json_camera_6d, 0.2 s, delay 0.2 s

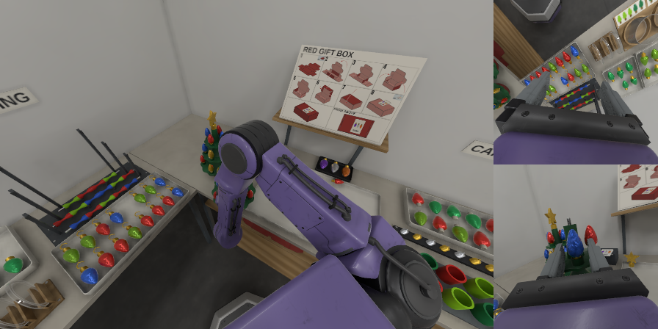R -56 35 628, 2 -87 49, 100 2 0, 44. L -553 122 281, 1 70 72, -96 20 -19, 94. Base. Head -28 46. Camera 711, 0 -70 -72
{"right": {"position": [-0.056, 0.035, 0.628], "rotation": [0.006, -0.486, -0.874, 1.000, 0.021, -0.005], "gripper": 0.044}, "left": {"position": [-0.553, 0.122, 0.281], "rotation": [0.274, 0.690, -0.670, -0.962, 0.201, -0.187], "gripper": 0.094}, "base": [0.000, 0.000, 0.000], "head": [-0.487, 0.803]}

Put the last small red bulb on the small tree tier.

{"right": {"position": [-0.042, 0.049, 0.594], "rotation": [-0.026, -0.499, -0.866, 0.996, 0.065, -0.067], "gripper": 0.046}, "left": {"position": [-0.553, 0.121, 0.281], "rotation": [0.274, 0.690, -0.670, -0.962, 0.200, -0.187], "gripper": 0.094}, "base": [0.000, 0.000, 0.000], "head": [-0.487, 0.800]}
